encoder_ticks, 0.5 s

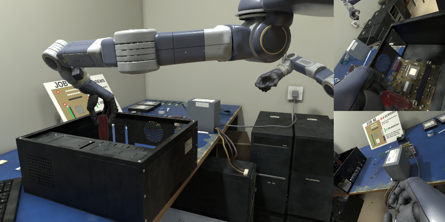R joints 43 59 -37 51 92 -109 -6, 501 -244 217, -61 62 -49, 78 59 -22, 7, tips 17 31 106, 18 63 108, 6 44 74, -10 40 66, -21 39 59. L joints 76 86 -89 44 121 -100 -116, 410 540 184, 8 3 -100, -9 100 2, 23, tips 15 -30 124, 20 -67 125, 3 -68 125, -13 -62 121, -28 -65 109. Torso joints 664. Base. Camera -416 692 411, 88 -41 -24, -42 -91 -2
2533,2714,1631,2630,3092,806,1983,7,17,31,106,18,63,108,6,44,74,-10,40,66,-21,39,59,2916,3030,1035,2550,3422,906,729,23,15,-30,124,20,-67,125,3,-68,125,-13,-62,121,-28,-65,109,664,0,0,2048

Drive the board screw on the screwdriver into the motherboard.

2535,2713,1631,2634,3092,806,1985,7,17,31,106,17,64,108,6,44,74,-10,40,66,-21,39,59,2785,3044,1005,2403,3337,748,408,7,20,-67,105,21,-45,117,5,-52,118,-13,-63,121,-28,-66,109,664,0,0,2048
